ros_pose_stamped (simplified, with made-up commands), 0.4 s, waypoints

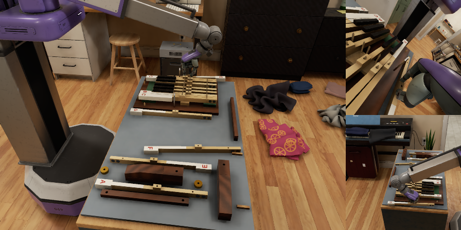R 638 155 46, 0 0 -100, -100 0 0, 2, tips 15 32 121, 17 65 123, 7 32 76, -8 29 69, -17 30 59. Base. Camera 697 -987 663, -9 79 -61, 99 12 0
pose: {position: {x: 0.6381, y: 0.1546, z: 0.0460}, orientation: {x: -0.708, y: 0.706, z: 0.000, w: 0.001}}
gripper: {position: 0.0018}
thumb: {thumb_x: 0.0150, thumb_y: 0.0315, thumb_z: 0.1211}
index: {index_x: 0.0170, index_y: 0.0647, index_z: 0.1228}
middle: {middle_x: 0.0066, middle_y: 0.0320, middle_z: 0.0758}
ring: {ring_x: -0.0082, ring_y: 0.0289, ring_z: 0.0687}
little: {little_x: -0.0167, little_y: 0.0300, little_z: 0.0591}
base: {forward: 0.0000, left: 0.0000, turn_left: 0.000}

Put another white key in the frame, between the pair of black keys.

pose: {position: {x: 0.6379, y: 0.1546, z: 0.0962}, orientation: {x: -0.708, y: 0.706, z: 0.001, w: 0.000}}
gripper: {position: 0.0000}
thumb: {thumb_x: 0.0171, thumb_y: 0.0504, thumb_z: 0.1139}
index: {index_x: 0.0192, index_y: 0.0431, index_z: 0.1166}
middle: {middle_x: 0.0071, middle_y: 0.0317, middle_z: 0.0703}
ring: {ring_x: -0.0082, ring_y: 0.0289, ring_z: 0.0647}
little: {little_x: -0.0158, little_y: 0.0311, little_z: 0.0570}
base: {forward: 0.0000, left: 0.0001, turn_left: 0.000}
